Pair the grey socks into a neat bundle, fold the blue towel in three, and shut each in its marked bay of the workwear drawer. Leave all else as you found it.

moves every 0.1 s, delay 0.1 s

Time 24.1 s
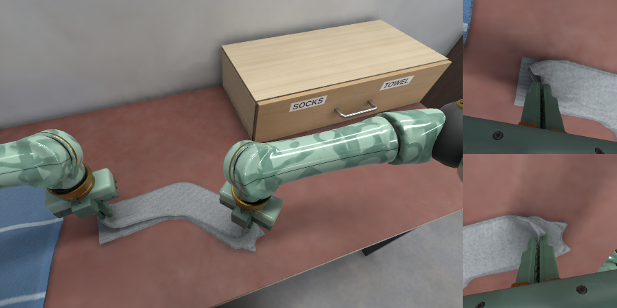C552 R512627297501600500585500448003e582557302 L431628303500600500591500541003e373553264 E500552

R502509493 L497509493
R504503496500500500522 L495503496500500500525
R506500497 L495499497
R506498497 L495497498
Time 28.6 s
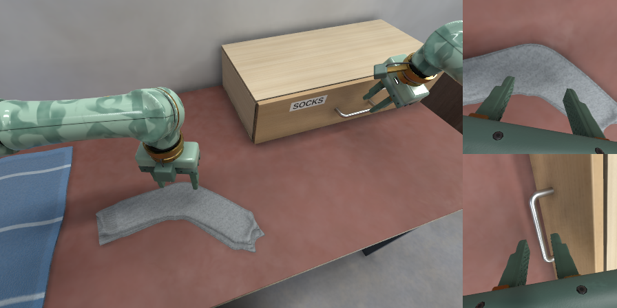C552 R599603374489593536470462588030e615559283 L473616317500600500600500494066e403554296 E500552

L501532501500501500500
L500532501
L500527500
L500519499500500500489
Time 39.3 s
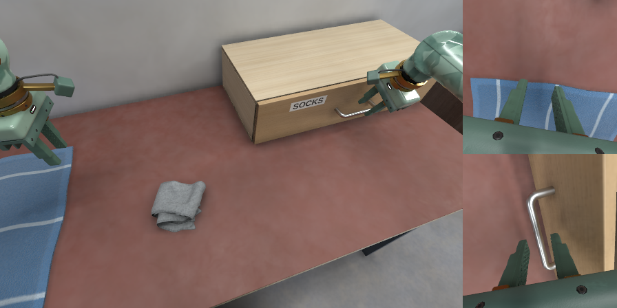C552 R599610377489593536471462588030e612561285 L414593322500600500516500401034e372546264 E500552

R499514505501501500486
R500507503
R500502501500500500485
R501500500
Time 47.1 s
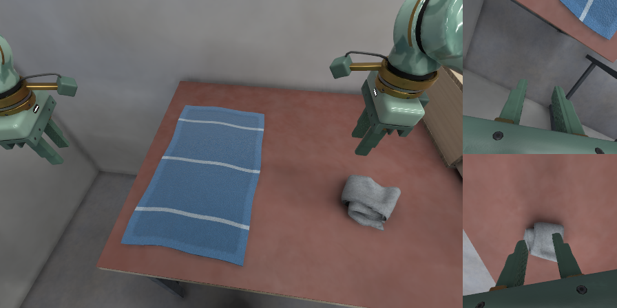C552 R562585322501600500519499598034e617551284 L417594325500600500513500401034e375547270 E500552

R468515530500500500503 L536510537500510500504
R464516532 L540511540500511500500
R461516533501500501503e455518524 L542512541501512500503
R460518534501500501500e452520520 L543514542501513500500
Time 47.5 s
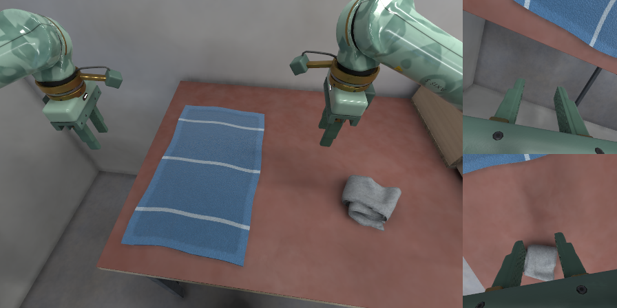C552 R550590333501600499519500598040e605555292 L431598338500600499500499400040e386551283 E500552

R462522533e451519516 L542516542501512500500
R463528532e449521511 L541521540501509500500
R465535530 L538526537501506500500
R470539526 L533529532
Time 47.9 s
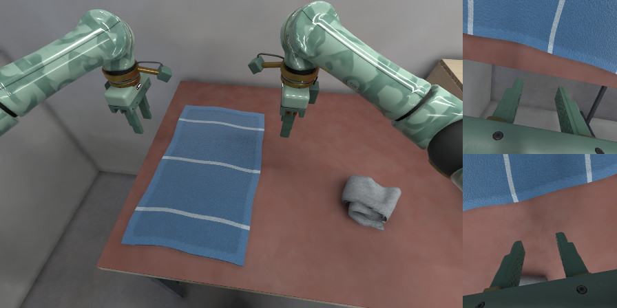C552 R531602349500600499519501598043e578566300 L451607358500600499482498402043e414558300 E500552

R475541521 L527530527
R481535516 L521525521
R486526512 L515519515
R493513507 L508510508
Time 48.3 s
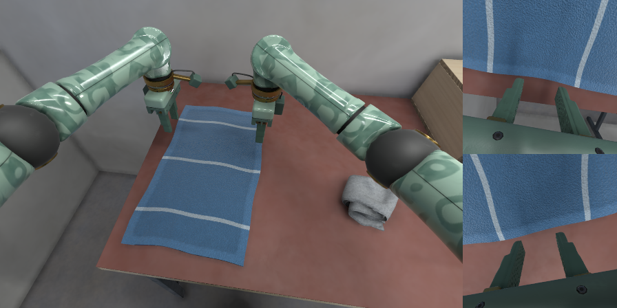C552 R522617357500600499519501598043e565570300 L461618368500600499481498402043e430560304 E500552

hold
R500499500
hold
hold
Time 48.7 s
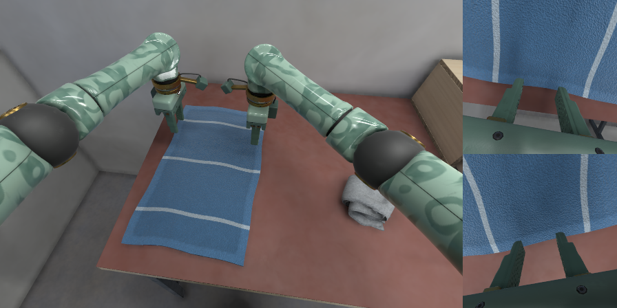C552 R520621359500600500519500598043e562570300 L464621370500600500481500402043e435560304 E500552

hold
L499500499
R499499500 L498500499
hold
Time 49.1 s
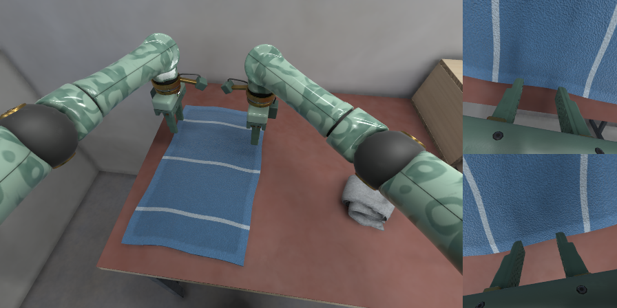C552 R520621359500600500519500598043e561570300 L463621370500600500481500402043e434560304 E500552

hold
L500499499
hold
R500504500 L500504499
R501513500 L501513499
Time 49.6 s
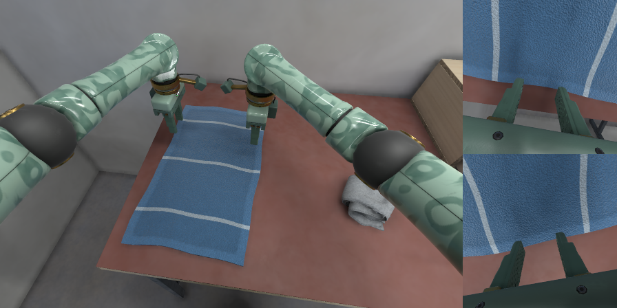C552 R520621360500600500519500598043e561570300 L463622370500600500481500402043e434561304 E500552

R502520500 L502520499
R502523499 L501523500
R501522499 L500522499
R500518500500500500500 L500517499
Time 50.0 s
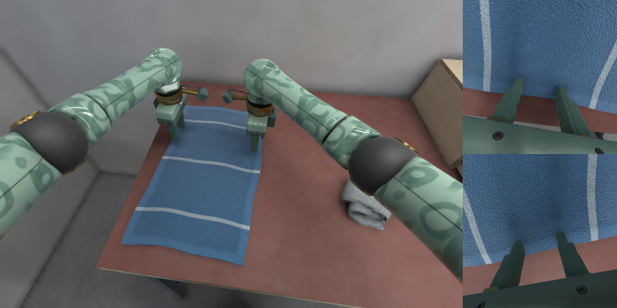C552 R521631360500600500519500598043e559573299 L463631370500600500481499402043e438564303 E500552

R499511499500500500490 L500511499500501500490
R499505496 L500505497
R499505495500501500490 L499505495500500500490
R499505494 L498505494500499500490
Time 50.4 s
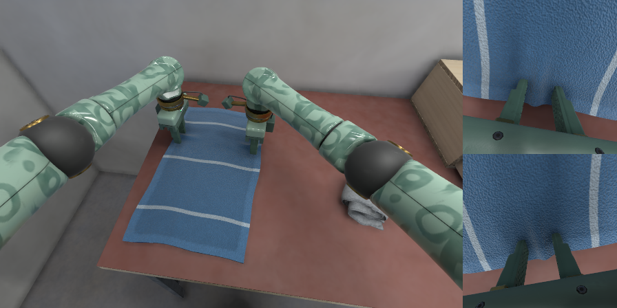C552 R520633360500600501519499598023e559574299 L463633370500600500480500402029e439565304 E500552

R499505493499500500490 L498504493500500500490
R500504493499500500490 L498504493499500500490
R500504493499500500493 L498504494499500500491
R500504493499500500493 L498504494499500500493
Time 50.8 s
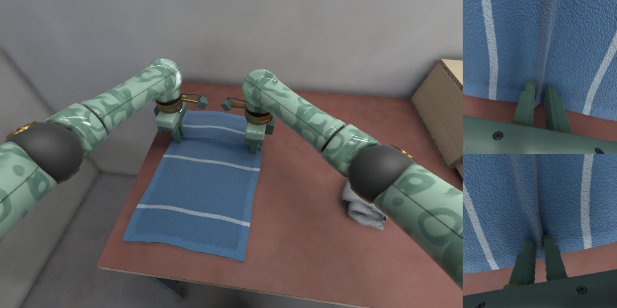C552 R520633357500600501520499598005e561575298 L463633368500600500480500402011e434567302 E500552

R500504494 L498504494499500500495
hold
hold
R500504498499500500490 L499504498
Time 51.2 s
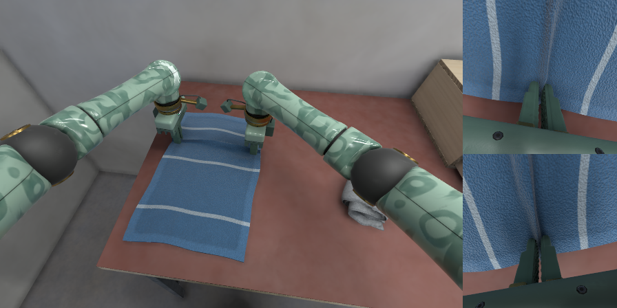C552 R520633356500600501520499598005e562576297 L463633366500600500480500402006e432568302 E500552

hold
L499504498500500500490
R500499497 L499499497
R499489493 L498489493
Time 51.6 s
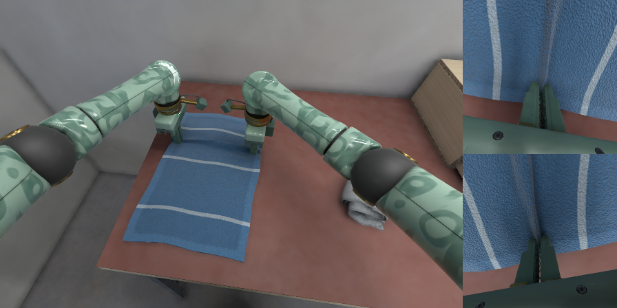C552 R520632356500600500520500598004e562576297 L463633366500600501480501402004e431568301 E500552

R498476488 L497476488
R497463483 L496463482e470488497
R496458476500500500500 L495458475e466484496
R495460470 L493460469
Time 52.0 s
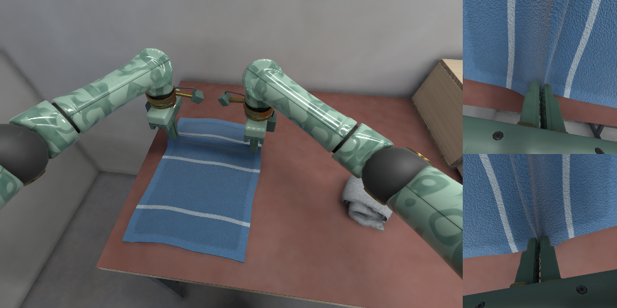C552 R518619348500600501520499598004e569575297 L461619358500600501480501402004e418564299 E500552

R493464465 L492464463
R492469461 L490469458
R492476456 L490475455
R492482452 L490482452
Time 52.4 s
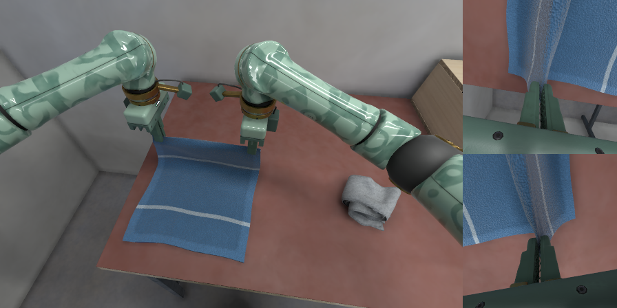C552 R515606332500600501520499598004e577569299 L457606342500600501480501402004e402558294 E500552

R491490450 L489490450
R491499450e505497500 L488499449
R491508451e501506498 L488509449
R491516454e498512496 L489517452
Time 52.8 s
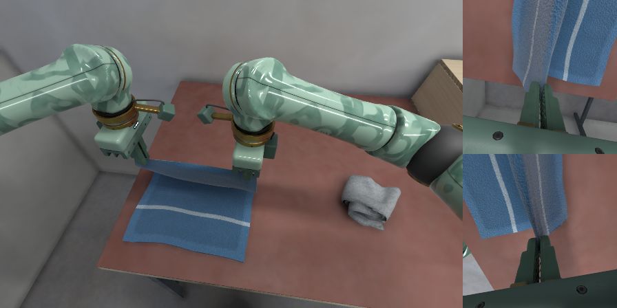C552 R510605311500600500520500598004e580567299 L453605320500600501480501402004e389556285 E500552

R491524455e495518493 L490524454
R492528458e494523490 L491528457
R493531462500500500500e494526487 L491531461
R494533466e494528484 L492533465
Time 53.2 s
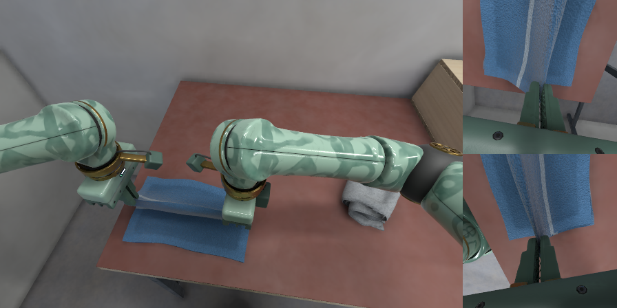C552 R507615295500600500520500598004e578574297 L449615304500600500480500402004e383560277 E500552

R495530471e495527484 L493531471
R496524479 L495524479
R497517486500500500512 L497516486500500501512
R499507491 L498507492
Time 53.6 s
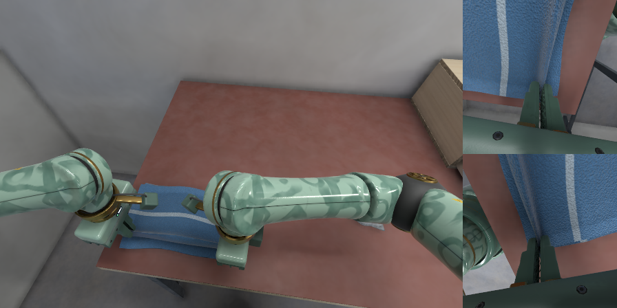C552 R505627284500600500520500598004e575585290 L447627293500600500480500402006e379566268 E500552

R500501494500500500526 L498501494500500500517
R499499495 L499499495
R499494498500500500508 L500494498500500500508
R501483505 L502484506
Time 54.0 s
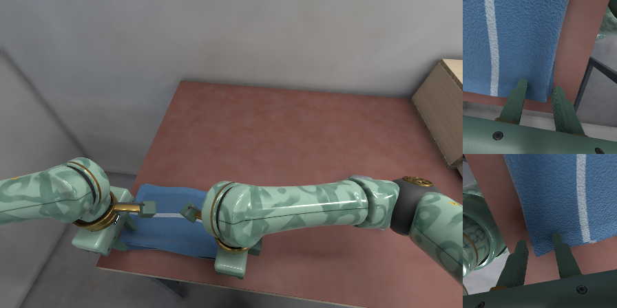C552 R504627281500600500520500598041e575586289 L446628290500600500481500402041e378566266 E500552

R503478515499500500505 L504478517499500500505
R504482527497500500500e506487507 L508481529497500500500
R504488537495500501500e506493503 L511488537495500501500
R504494542495500501500e505496501 L512494541495500501500
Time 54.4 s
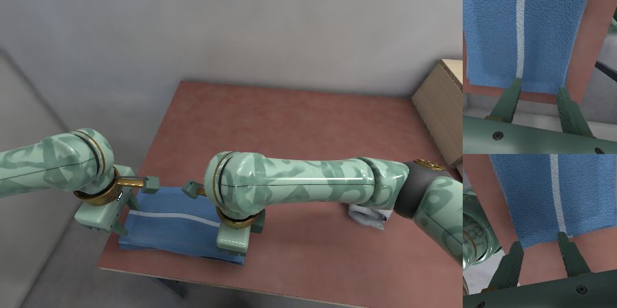C552 R505619292499600496520504598046e577579294 L449620302499600496481496402046e383563275 E500552

R505498543495500501504e502498501 L512497542495500501504
R505498542495500501500e498498502 L512497541496500501500
R504498539496500501500 L511498538496500501500
R503499533497500501500 L509499532497500501500
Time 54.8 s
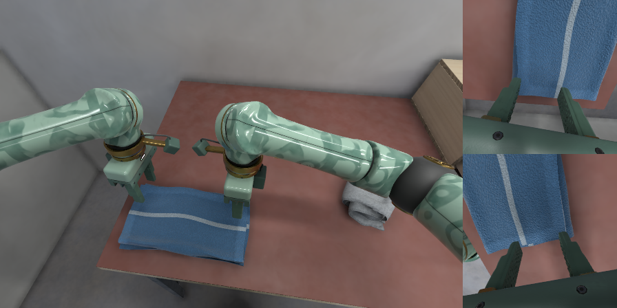C552 R508618310498599488519512597050e576578295 L454618320498599488481488403050e394563287 E500552

R502499522498500501500 L506499521498500501500
R501499509 L502499509
hold
R500500499 L500500499
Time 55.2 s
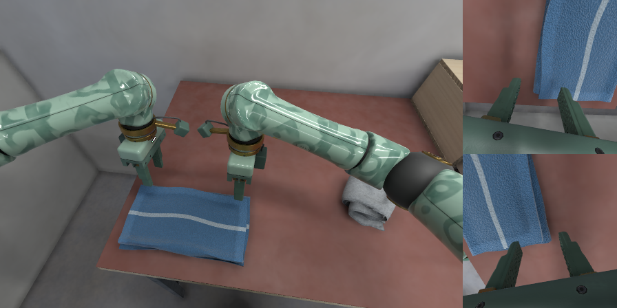C552 R508618316497599486519515597050e575577295 L456618325497599486481485403050e399562290 E500552

hold
hold
R498509498500498500500 L495509495500498500500
R496518497500496500500 L490518492500496500500
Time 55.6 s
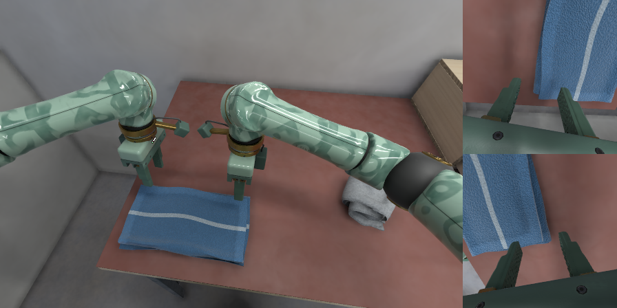C552 R508618316497599486519514597050e575577295 L456619325497599486481486403050e399562290 E500552

R495524496500496500500 L490525492500496500500
R496525497501497500500e492520487 L494526495500497499500
R498523498 L497522497
R500517499500500500491 L499516498500500500491
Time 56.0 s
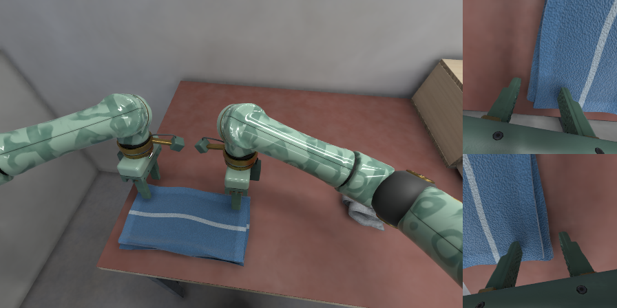C552 R506629315498599486514514598050e572584291 L452630322498599486486486402050e396568286 E500552

R500509497498500500500 L500509497499500501500
R499503495496500500483 L499504495497500501489
R499502494495500501500 L499502494494500501500
R499502494494500501490 L499502494493500501490
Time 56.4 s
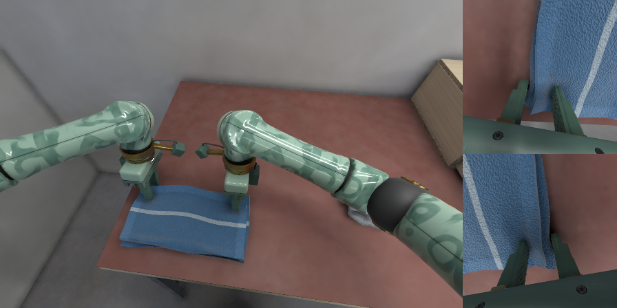C552 R506632314497598482514518597031e570586290 L452632321497598482486482403032e397570286 E500552

R500501494493500501500 L499502494493500501500
R500501494493500501490 L499502494493500501490
R500500494493500501500 L499501493493500501500
R500500494494500500493 L499501494494500501493
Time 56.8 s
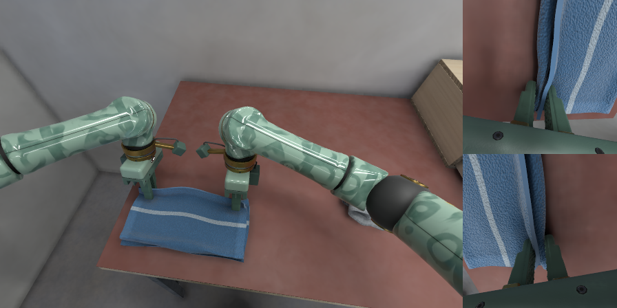C552 R506632312495596472513528595015e570586290 L452632319496596472487472405013e399569288 E500552

R500500495495500500493 L499500494495500501493
R500500496497500500494 L499501495
R500499497499500500494 L499501497498500500500
R500500498500500500494
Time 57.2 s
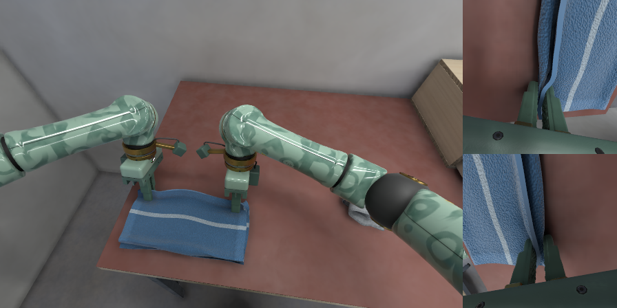C552 R505631310495594466513534593011e570585291 L451632317495594466487466407008e400568289 E500552

hold
hold
R501500500
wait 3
R500490496502500499500 L499491495503500500500
R500478493505500499500 L499478491505500500500
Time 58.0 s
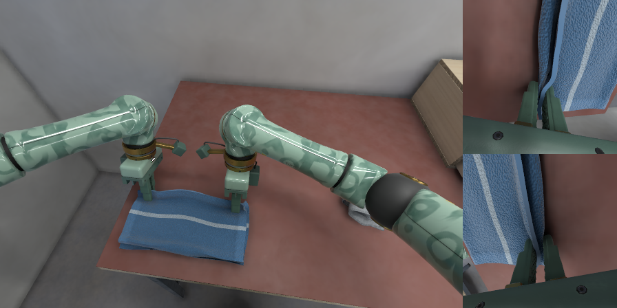C552 R505631310495594467513534593011e570584291 L451631317495594466487466407008e399567288 E500552

R500465489508500499500e511484509 L499466488508500499500
R501457487510500499500e511477513 L501457487510500499500
R506452487511500498500e514467517 L506451487511500499500
R512450490510500498500e517460518 L512449489511500498500
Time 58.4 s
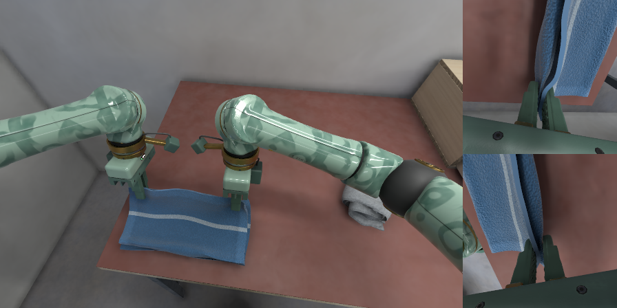C552 R505618306496597478514523596010e574578295 L451619313496597478487477404008e392561286 E500552

R521451495508499498500e522458514 L521451493509500498500
R530454500507498499500e528459508 L529454497507499499500
R538459505504498499500e534464501 L537459502504498500500
R543465509502498499500e537470495 L542465505502497500500
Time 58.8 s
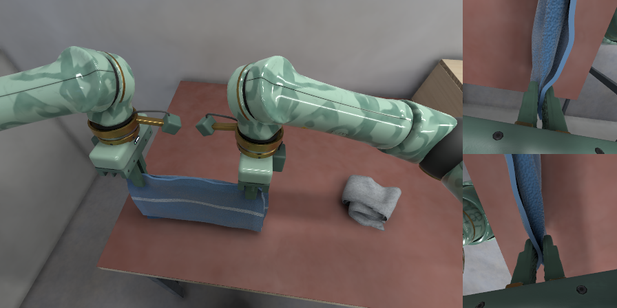C552 R514597303498600492513508599010e584561300 L460598310499600492487492401008e393549289 E500552

R545469512502498499500 L544469508502497500500
R547470512502498499500e541469485 L545472508502498499500e540480523
R548471513501497499500e540471481 L546472508502498499500e542480520
R547472513501497500500e537473478 L545472509502498499500e543478516
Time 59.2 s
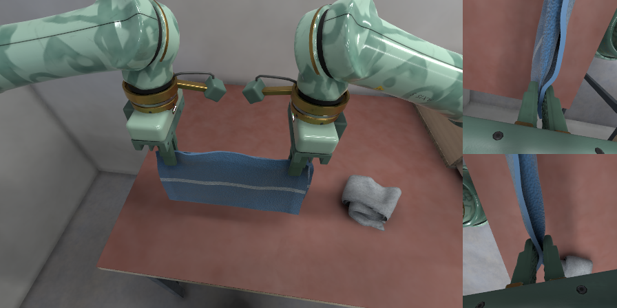C552 R536582308499600496509504599010e606546294 L481582313499600495491495401008e413536302 E500552

R546472513502498500500e534473476 L545472510502498500500e543477512
R546472512502498499500e530474475 L545472509503498500500e544478509
R545473512502498499500e526475475 L544473508503498499500
R542475511501498499500e522477476 L541475508502498499500
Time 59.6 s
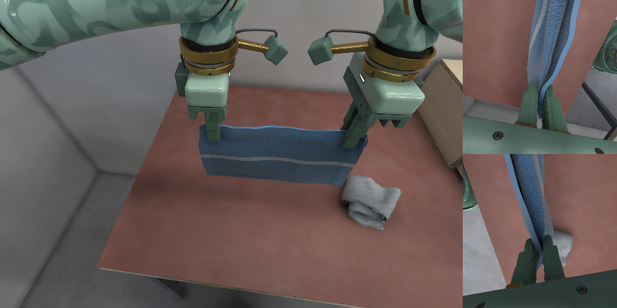C552 R553571313499600498506502600010e616537286 L498572317499600497494497400008e428528306 E500552

R535478509501499499500e515482481 L533479507502498499500
R526483507502499499500e511487485 L525484506
R514491504 L513491503
L504497502
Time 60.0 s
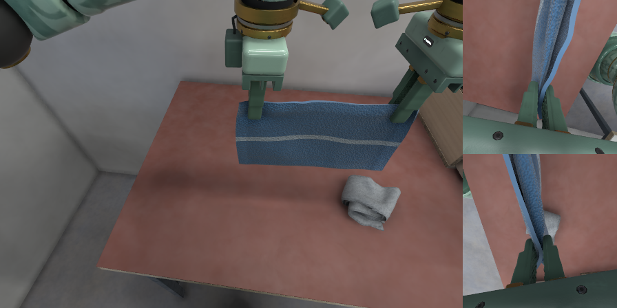C552 R569562318499600500504500600010e624530277 L513563319499600499496499400008e443521306 E500552

R500499500 L499499501
hold
hold
hold
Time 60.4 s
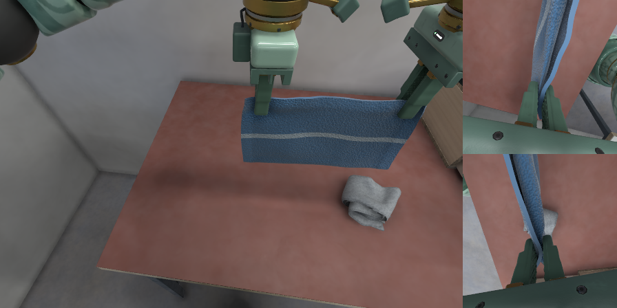C552 R570561318500600500504500600010e624529276 L514562320500600499496499400008e445520306 E500552

hold
L499500500
hold
hold
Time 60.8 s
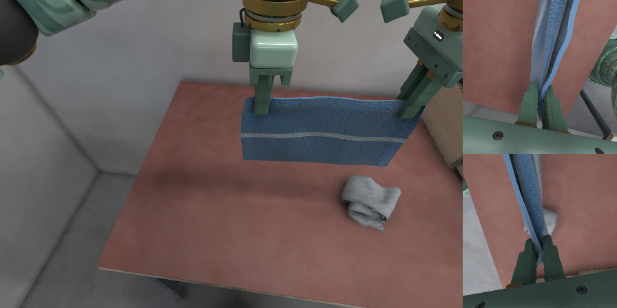C552 R570561318500600500504500600010e624529276 L514562320500600499496499400008e445521306 E500552

hold
hold
hold
hold
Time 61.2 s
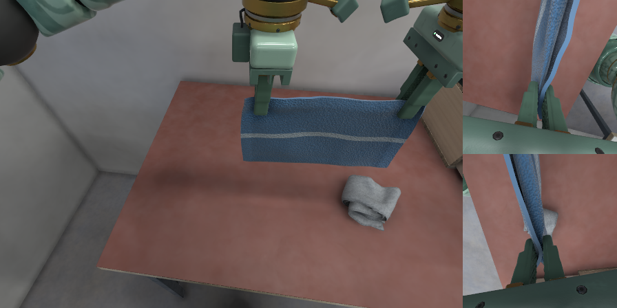C552 R570561318500600500504500600010e624529276 L514562320500600499496499400008e445521306 E500552

hold
hold
hold
hold
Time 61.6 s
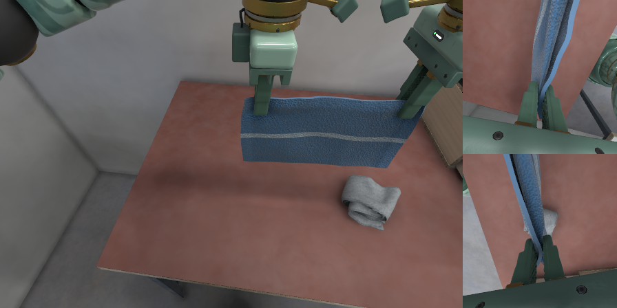C552 R570561318500600500504500600010e624529276 L514562320500600499496499400008e445521306 E500552

hold
hold
B499497500
B499493500
B499489500
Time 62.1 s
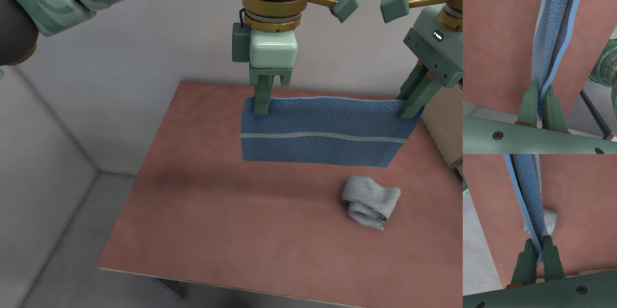C552 R570561318500600500504500600010e625529276 L514562320500600499496499400008e446521306 E500552

B499486499
B498483499
B498480499
B497477499
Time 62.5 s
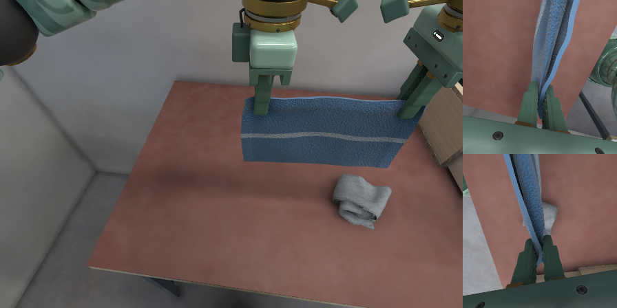C552 R570561318500600500504500600010e624529276 L514562320500600499496499400008e445521306 E500552

B497473498
B497470498
B497468498
B496466498
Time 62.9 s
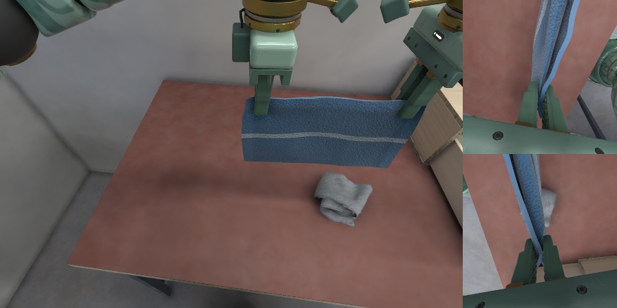C552 R570561318500600500504500600010e624529276 L514562320500600499496499400008e445521306 E500552

B496463498
B496459497
B495457497
B495456497
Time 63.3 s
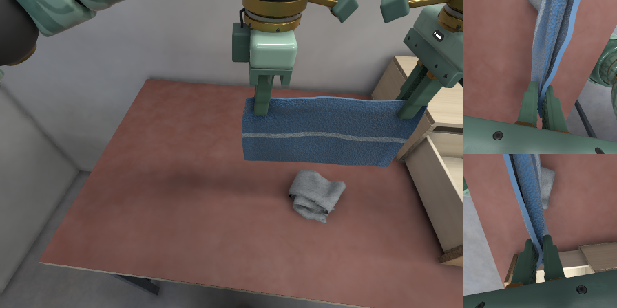C552 R570561318500600500504500600010e627529276 L514562320500600499496499400008e447521306 E500552

B495454497
B495451497
B494450497
B494449497
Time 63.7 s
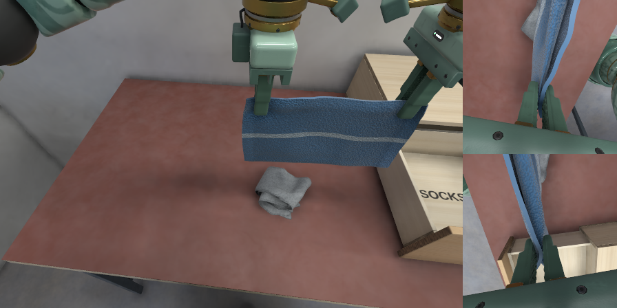C552 R570561318500600500504500600010e625529276 L514562320500600499496499400008e445521306 E500552

B494447497
B495446497
B494445496
B494445496
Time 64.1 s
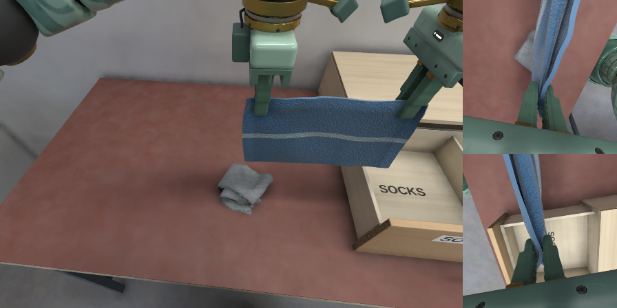C552 R570561318500600500504500600010e624529276 L514562320500600499496499400008e445521306 E500552

B494444497
B494444497
B494444496
B494443496
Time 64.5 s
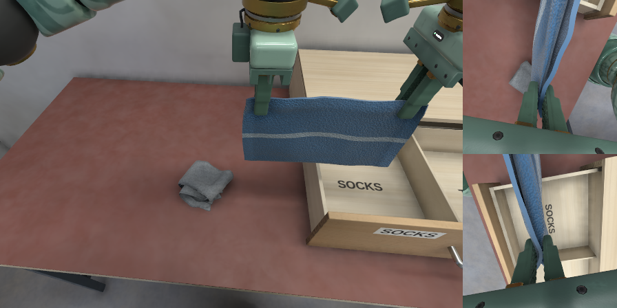C552 R570561318500600500504500600010e627529276 L514562320500600499496499400008e448521306 E500552

B494444497
B494445497
B494446497
B494445497
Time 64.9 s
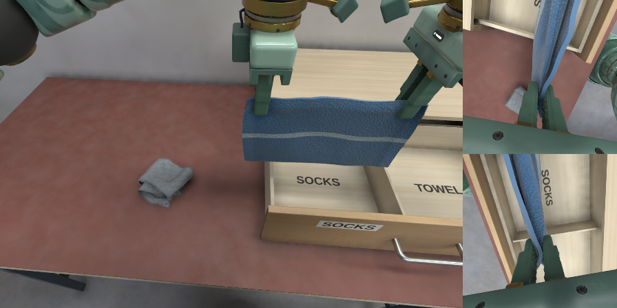C552 R570561318500600500504500600010e624529276 L514562320500600499496499400008e444521306 E500552

B494447496
B494449496
B494450497
B495452497
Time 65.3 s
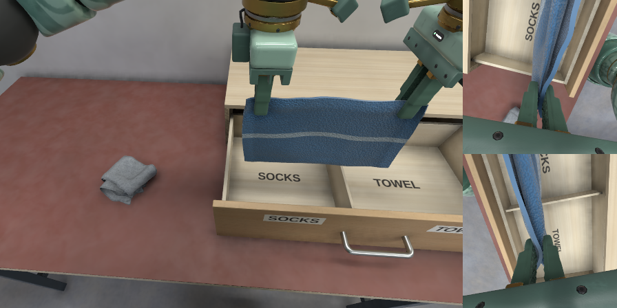C552 R570561318500600500504500600010e624529276 L514562320500600499496499400008e444521306 E500552

B495454497
B495455497
B495458498
B496460498
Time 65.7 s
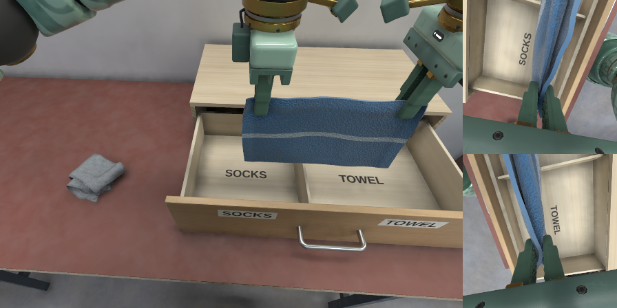C552 R570561318500600500504500600010e624529276 L514562320500600499496499400008e444521306 E500552

B496463498
R500500500 B496465498
B497468498
B497471498
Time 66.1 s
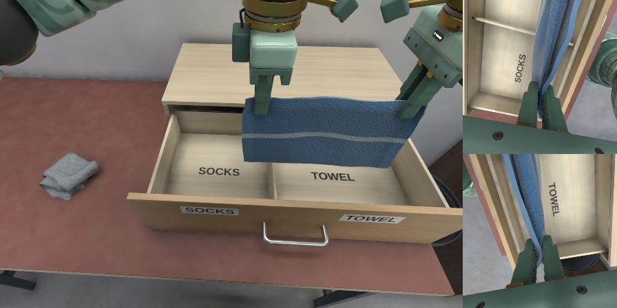C552 R570561318500600500503500600010e624529276 L514562320500600499496499400008e444521306 E500552

B497474498
B497476498
B498479499
B498483499
